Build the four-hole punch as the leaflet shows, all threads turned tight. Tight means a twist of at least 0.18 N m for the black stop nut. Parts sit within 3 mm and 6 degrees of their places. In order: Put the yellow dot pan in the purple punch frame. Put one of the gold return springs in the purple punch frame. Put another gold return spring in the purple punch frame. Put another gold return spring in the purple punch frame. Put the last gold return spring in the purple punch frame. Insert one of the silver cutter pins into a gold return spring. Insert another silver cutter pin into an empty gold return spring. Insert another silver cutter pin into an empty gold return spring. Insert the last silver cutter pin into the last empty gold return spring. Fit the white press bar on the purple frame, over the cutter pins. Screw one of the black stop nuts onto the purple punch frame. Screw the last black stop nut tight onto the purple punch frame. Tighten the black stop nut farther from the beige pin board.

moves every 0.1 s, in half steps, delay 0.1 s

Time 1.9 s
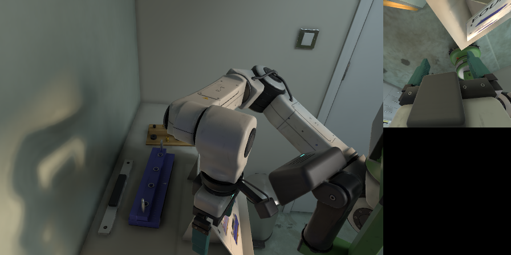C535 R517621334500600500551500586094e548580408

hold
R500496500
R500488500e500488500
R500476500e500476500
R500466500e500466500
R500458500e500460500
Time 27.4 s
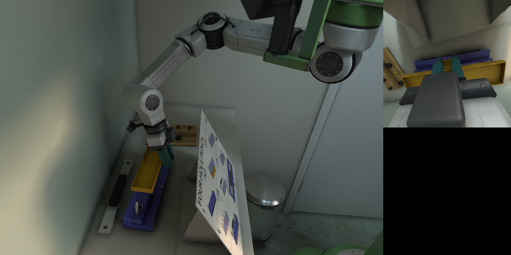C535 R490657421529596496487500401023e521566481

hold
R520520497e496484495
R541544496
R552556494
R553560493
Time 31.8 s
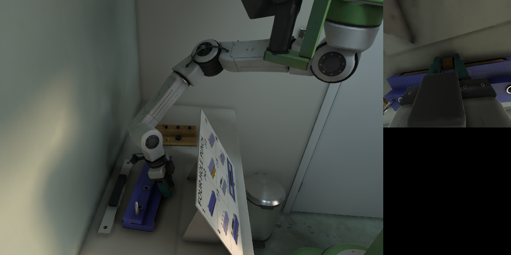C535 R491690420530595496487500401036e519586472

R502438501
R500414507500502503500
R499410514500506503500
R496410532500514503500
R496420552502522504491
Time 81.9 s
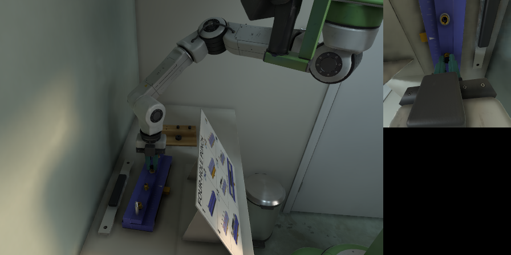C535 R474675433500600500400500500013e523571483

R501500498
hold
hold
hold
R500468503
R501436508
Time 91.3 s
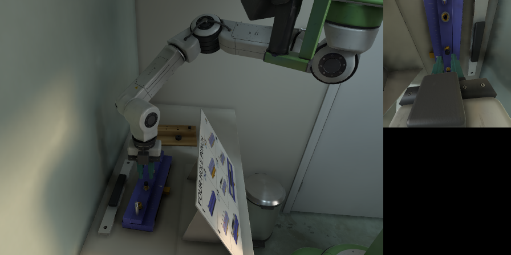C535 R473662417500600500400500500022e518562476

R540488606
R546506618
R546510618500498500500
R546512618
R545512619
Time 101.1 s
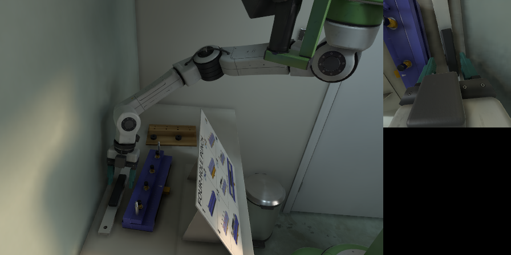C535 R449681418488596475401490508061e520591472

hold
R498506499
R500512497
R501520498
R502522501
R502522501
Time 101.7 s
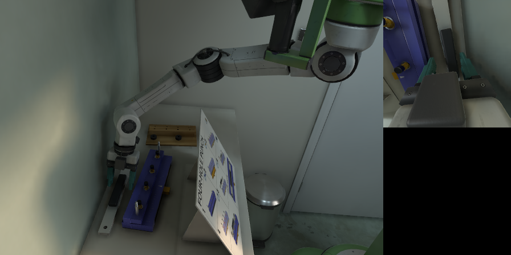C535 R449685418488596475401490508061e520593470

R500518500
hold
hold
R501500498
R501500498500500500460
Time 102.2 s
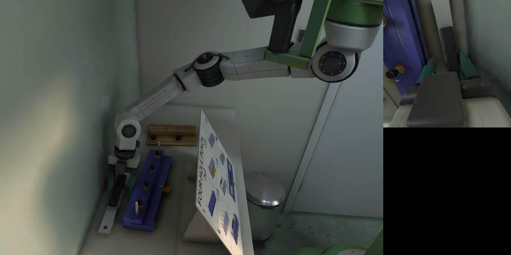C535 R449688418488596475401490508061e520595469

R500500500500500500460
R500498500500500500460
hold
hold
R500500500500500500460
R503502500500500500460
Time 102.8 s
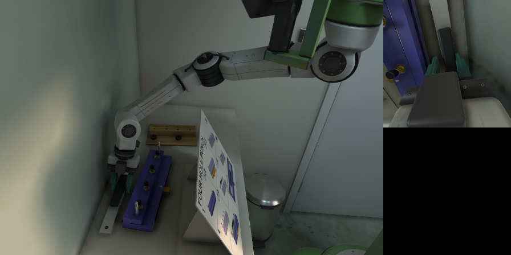C535 R449687417488596475401490508038e520595469

R503502500500500500467
hold
hold
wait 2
R503472500
R507442500500500497500
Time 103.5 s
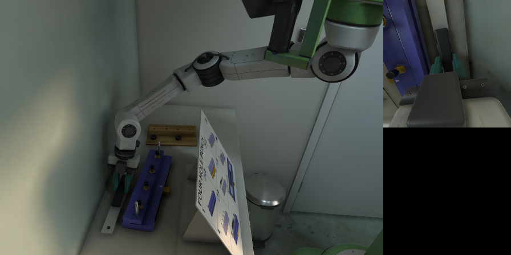C535 R449687417488596475401490508029e520595469

R527412508500502497500
R553402513499504494500
R568398516499504492500
R572402517498504489500
R575414517498504489500
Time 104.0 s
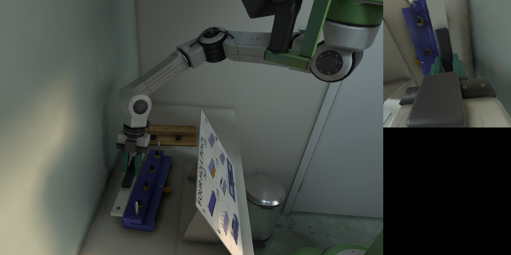C535 R463662420493597475401495511029e525574485

R572432517497504490500
R548478509
R522518504
R506524499
R500508500
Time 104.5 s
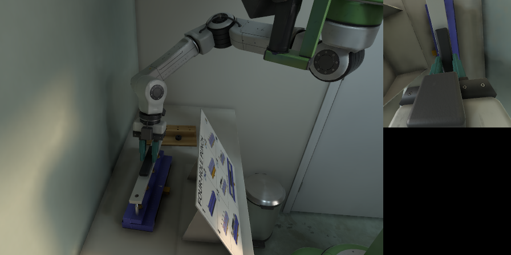C535 R473658423496597474401500513029e529569492

R500498500
hold
hold
R500502500502500501500
R502508501502500504500
R502514501
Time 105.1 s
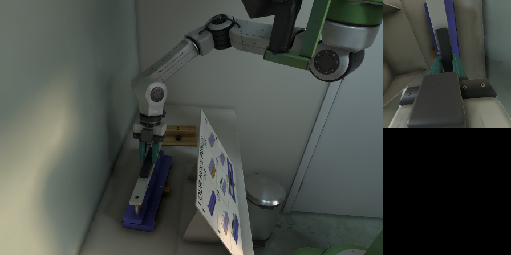C535 R473659423496597475401499513029e529570492

R502518501
R501512498
hold
hold
hold
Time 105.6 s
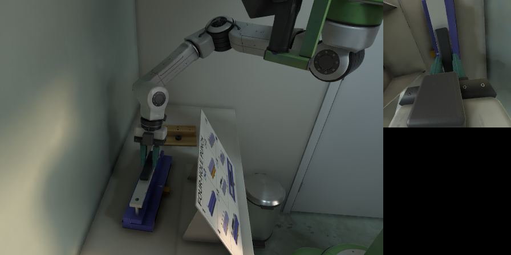C535 R473662423494597475401498513028e529572491

R500506500
R500514500
R500518500
R500520500
R500512500
R500508500
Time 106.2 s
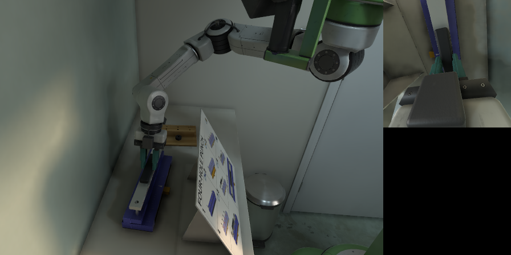C535 R473666423495597475401498513028e529574491

R501504498
hold
hold
hold
R500502500497500500512
hold
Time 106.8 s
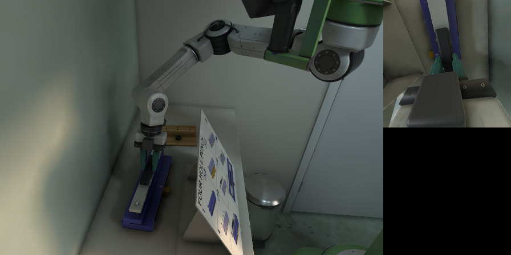C535 R473667423495597476401498513028e528574490

hold
hold
hold
hold
hold
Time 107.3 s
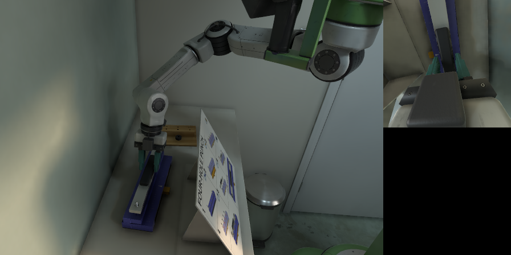C535 R473667423495597475401498513040e529575490

hold
R503468502500496500500
R508442509502488501500
R523442532504462501500
R541460556506434499503
R551480571506418499500
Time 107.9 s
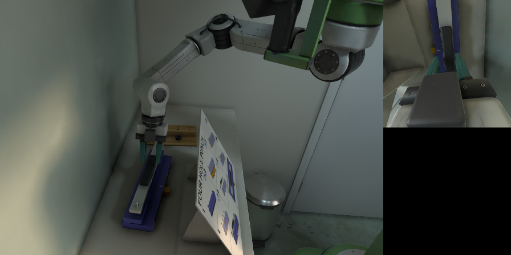C535 R475658426497597476400497500040e531569493

R555494577507410500500
R554500578508408503500
R551500579508408503500
R545502579506408505500
R535508579504408505500
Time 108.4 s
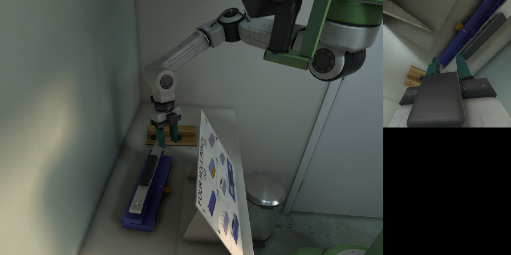C535 R489656446511598486431498428043e541566503

R521516578504408505500
R506522575502408507500
R486530572502408507500
R470538573501408508500
R455546569500408507500
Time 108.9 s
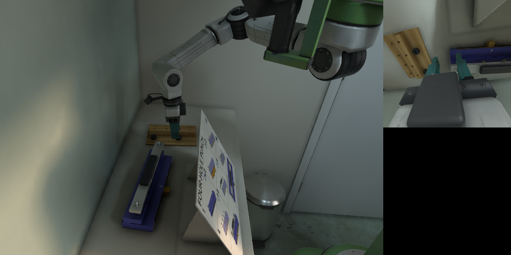C535 R493661466511599499508499400043e548566508

R445552569497408508500
R441554565497408508500
R441552565497410508500
R441550561495414506500
R442550557495418504500
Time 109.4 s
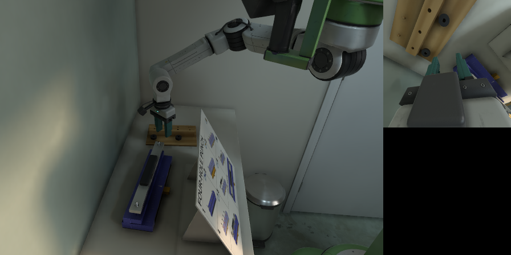C535 R479674485503600503579499439043e546578506

R454540548495432504500
R466528532496450502500
R481514518499472502500
R492506504500488503500
hold
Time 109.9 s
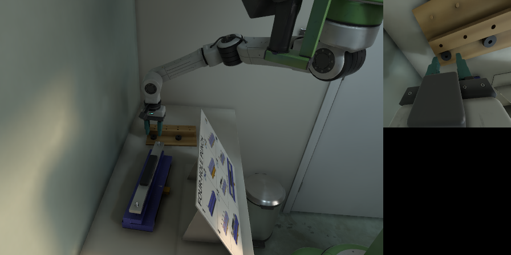C535 R469684495501600500599499488043e542589500

hold
R500512500
R500524500
R500528500
R500522500
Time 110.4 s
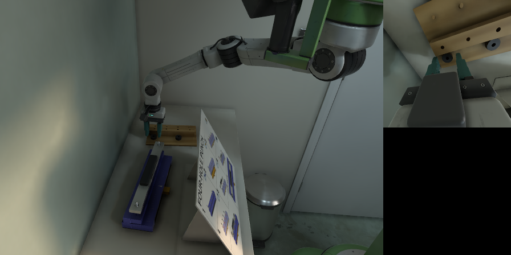C535 R468687496500600500599500489043e542590500

R500512500
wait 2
R501500498500500500460
R501500498500500500460
R500498500500500500460
hold
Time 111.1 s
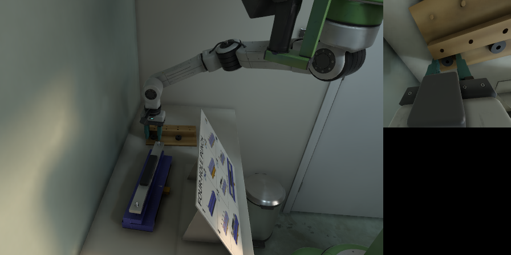C535 R468690496500600500599500489043e541592498

hold
R500500500500500500463
hold
hold
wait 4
R501468498
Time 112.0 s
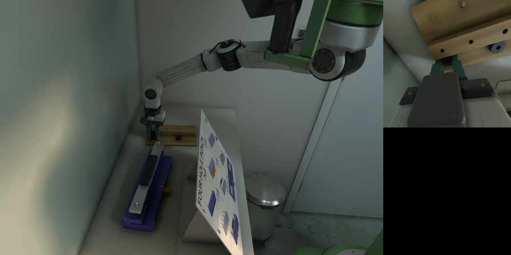C535 R468690496500600500599500489027e541592498

R501436496500498500500
R500412487500492500500
R501410468498484499500
R500416440498466499500
R501430413501450498500
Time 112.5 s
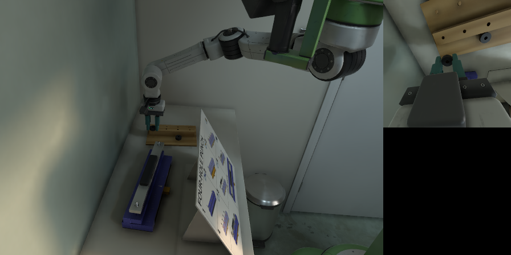C535 R468674492499600500600501495027e543581503

R500454387501438498500
R501472376500430500500
R501482370498428499500
R499482372498428499500
R501484370500428500500
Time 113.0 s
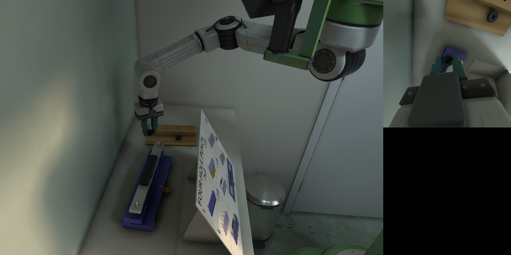C535 R468662464500600500587500550027e536573499

R501484370500428500500
R501482370500428500500
R501482370498428499500
R501482370498426499500
R499484372500426500500
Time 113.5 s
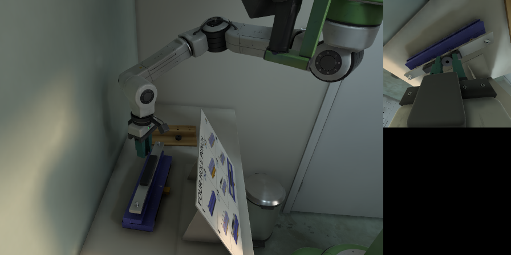C535 R468658429500600500537500593027e523571484

R499484372499428502500
R501486373499430502500
R501500383500434500500
R502518398500442500500
R501536436500464500500
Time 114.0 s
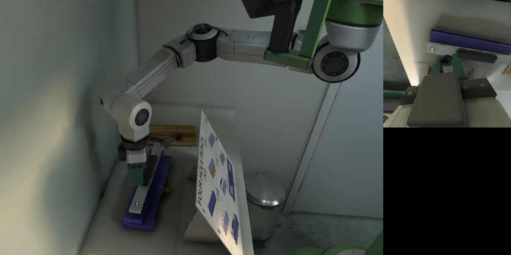C535 R468655395500600500472500596027e512571461

R501544473499484502500
R499530494
R500510500
R500500500
hold
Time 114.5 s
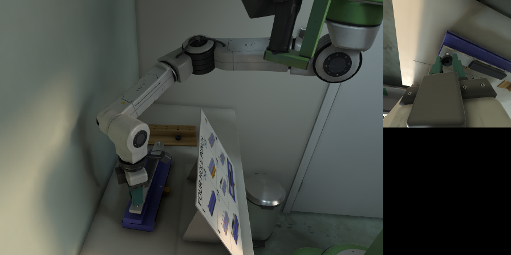C535 R468662386500600499456500590027e510577453

hold
R500508500
R500516500
R502518501
R502512501
R500506500
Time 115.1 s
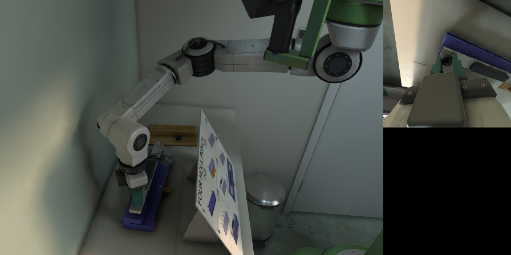C535 R468665387500600499456501590027e510578452

hold
hold
hold
R500506500
R500510500
R500508500
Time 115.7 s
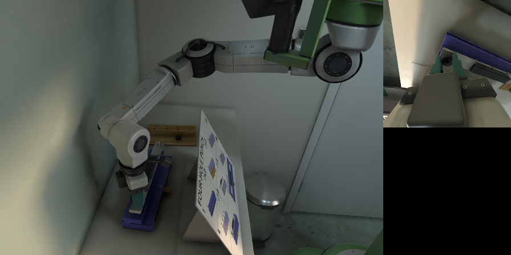C535 R468667387500600499456500590027e510579452

R500504500500508500500
R500504500500544500500
R500502500500582500500
R500502500500602500500
R500502500500608500500
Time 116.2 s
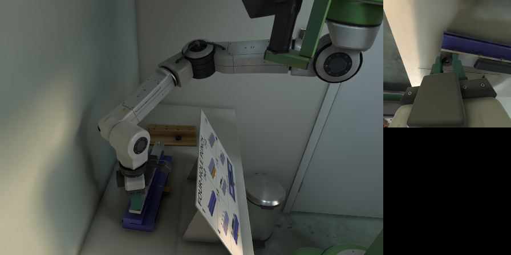C535 R468667387500600500485500599027e510579452

R500502500500608500500
R500502500500608500500
R500502500500608500500
R500502500500610500500
R500502500500610500500
